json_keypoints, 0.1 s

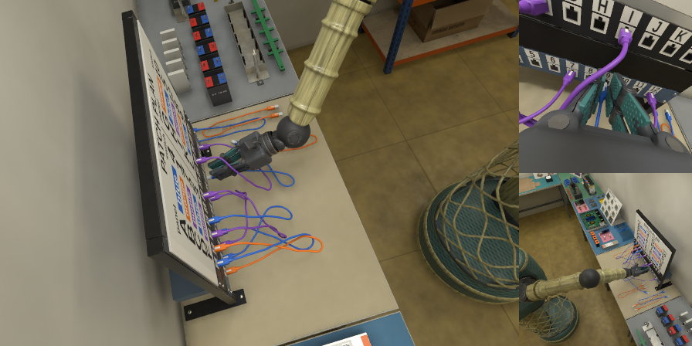R 978 -446 950, 92 -18 -34, -19 -98 0, 12. Base. Camera 981 39 1757, -11 -46 -88, -89 43 -12
{"arm": {"points": [867.2, -424.8, 991.1, 981.0, -429.9, 950.0, 974.9, -461.8, 949.9]}, "base": [0.0, 0.0, 0.000]}

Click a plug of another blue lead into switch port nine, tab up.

{"arm": {"points": [872.9, -425.8, 991.4, 985.5, -437.1, 950.3, 981.7, -456.7, 950.3]}}
